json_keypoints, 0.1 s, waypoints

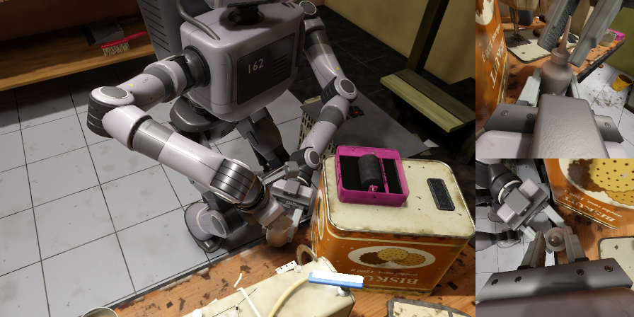R 499 -307 859, 10 53 -85, 98 -18 0, 35. L 499 -306 801, 42 -89 -15, -90 -43 0, 47. Camera 816 -703 1530, -53 47 -71, 67 75 -1
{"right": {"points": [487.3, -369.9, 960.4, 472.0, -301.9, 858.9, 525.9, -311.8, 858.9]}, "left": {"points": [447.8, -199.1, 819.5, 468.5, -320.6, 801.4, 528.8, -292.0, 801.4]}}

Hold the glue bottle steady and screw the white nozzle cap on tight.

{"right": {"points": [490.2, -370.1, 960.1, 475.5, -303.5, 858.6, 521.9, -309.7, 858.7]}, "left": {"points": [446.8, -199.6, 819.8, 471.8, -319.2, 801.4, 524.9, -293.5, 801.3]}}
